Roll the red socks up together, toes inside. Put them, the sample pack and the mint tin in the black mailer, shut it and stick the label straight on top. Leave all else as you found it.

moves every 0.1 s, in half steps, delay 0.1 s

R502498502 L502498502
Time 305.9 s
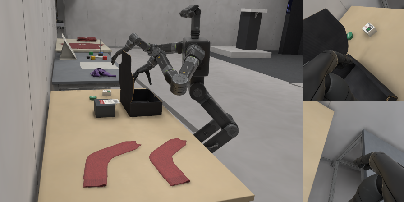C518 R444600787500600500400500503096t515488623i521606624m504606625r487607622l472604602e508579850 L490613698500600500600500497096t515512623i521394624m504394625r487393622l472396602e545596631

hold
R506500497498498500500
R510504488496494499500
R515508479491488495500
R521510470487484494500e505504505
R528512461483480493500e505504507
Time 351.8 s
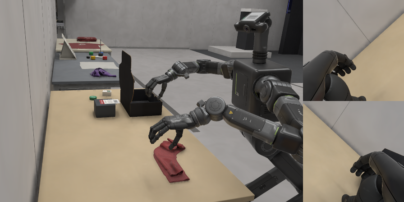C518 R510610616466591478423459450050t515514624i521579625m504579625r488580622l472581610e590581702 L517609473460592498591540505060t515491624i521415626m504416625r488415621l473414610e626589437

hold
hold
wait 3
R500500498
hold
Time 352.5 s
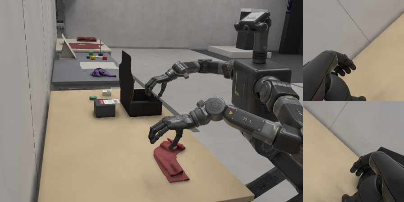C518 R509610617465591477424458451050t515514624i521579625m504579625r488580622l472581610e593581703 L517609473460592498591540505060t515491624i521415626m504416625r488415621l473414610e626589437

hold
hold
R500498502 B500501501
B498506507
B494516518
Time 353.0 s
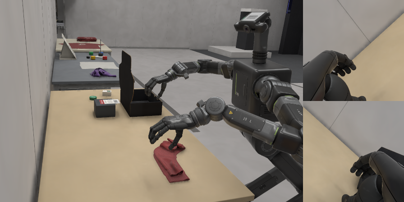C518 R509610617465591477424458451050t515514624i521579625m504579625r488580622l472581610e592581702 L517609472460592497591540505060t515491624i521415626m504416625r488415621l473414610e627589436

R501496496500500500500 B489528532
B484540544
R506494489 B480549555
B477556563
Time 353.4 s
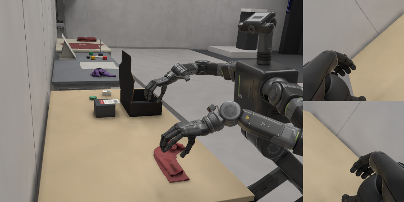C518 R510610597467591474428458445050t515514624i521579625m504579625r488580622l472581610e586581689 L529609454460592494591540512060t515491624i521415626m504416625r488415621l473414610e642588426

B475561569
B474562571
B474561570
B474560569
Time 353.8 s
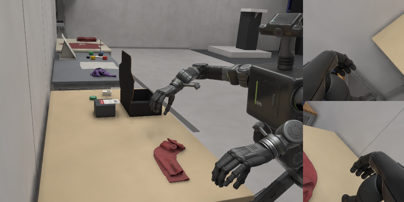C518 R520610549472591469439458432050t515514624i521579625m504579625r488580622l472581610e577581655 L566610412462592487587540529060t515491624i521415626m504416625r488415621l473414610e681588407

B477554562
B481547554
B485538543
B489528531
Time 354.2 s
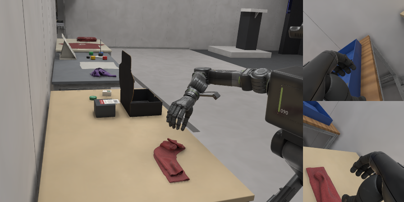C518 R540610503479591464454458422050t515514624i521579625m504579625r488580622l472581610e575581616 L612610378465592480579540546060t515491624i521415626m504416625r488415621l473414610e728589395

B494515517
hold
hold
hold
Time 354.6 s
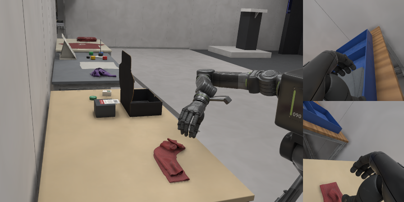C518 R546610494480591463457458420050t515514624i521579625m504579625r488580622l472581610e576581610 L623609371466591478577540549060t515491624i521415626m504416625r488415621l473414610e735589394

hold
hold
hold
hold
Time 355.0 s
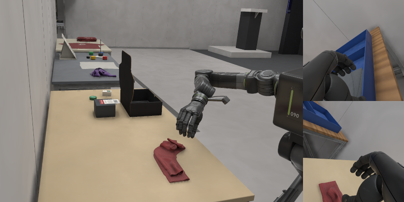C518 R545610495480591463457458420050t515514624i521579625m504579625r488580622l472581610e575581610 L622609372466592478577540549060t515491624i521415626m504416625r488415621l473414610e735589394

hold
R498502512 L490496514500506500500
R498508525500502500500 L482494525500512500500
R495516545500504500500 L465492548500522500500
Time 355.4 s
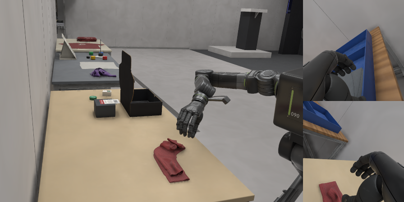C518 R545610495480591463457458420050t515514624i521579625m504579625r488580622l472581610e577580611 L621609373466592479578540547060t515491624i521415626m504416625r488415621l473414610e734589394

R492522562500506500500 L450490567500530500500
R490526577500508500500 L438488581500538500500
R489530583500508500500 L433486588500540500500
R490530585500508500500 L431486588500542500500
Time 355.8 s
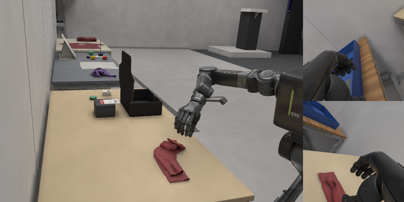C518 R543614505479591463455458422050t515514624i521579625m504579625r488580622l472581610e583577619 L613608384463592485585540533060t515491624i521415626m504416625r488415621l473414610e727595392

R490532585500508500500 L430486591500542500500
R490530585500508500500 L429486589500544502500
R489530583500508500500 L430486591502542502500
R491532581500508500500 L430486591502542502500
